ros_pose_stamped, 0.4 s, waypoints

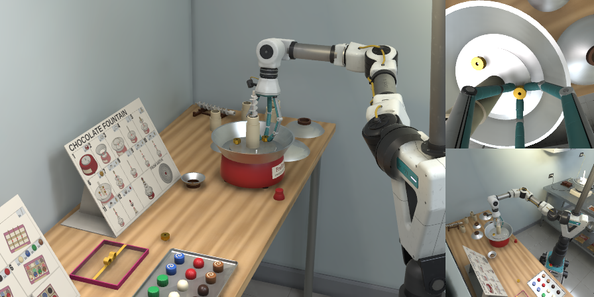R 259 -699 126, 8 15 -99, -100 -5 -8, 22, tips 0 -17 199, 14 8 199, -17 10 199. Base. Camera 830 1404 1078, -18 -89 -42, -98 20 0
pose: {position: {x: 0.2588, y: -0.6987, z: 0.1257}, orientation: {x: -0.723, y: 0.685, z: 0.025, w: 0.082}}
gripper: {position: 0.0219}
thumb: {thumb_x: 0.0000, thumb_y: -0.0166, thumb_z: 0.1988}
index: {index_x: 0.0142, index_y: 0.0079, index_z: 0.1987}
middle: {middle_x: -0.0165, middle_y: 0.0098, middle_z: 0.1990}
base: {forward: 0.0000, left: 0.0000, turn_left: 0.000}

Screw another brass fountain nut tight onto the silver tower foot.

pose: {position: {x: 0.2584, y: -0.6982, z: 0.1259}, orientation: {x: -0.351, y: 0.932, z: -0.016, w: 0.085}}
gripper: {position: 0.0034}
thumb: {thumb_x: 0.0000, thumb_y: -0.0086, thumb_z: 0.1960}
index: {index_x: 0.0014, index_y: 0.0025, index_z: 0.1944}
middle: {middle_x: -0.0039, middle_y: 0.0013, middle_z: 0.1941}
base: {forward: 0.0001, left: 0.0001, turn_left: 0.000}
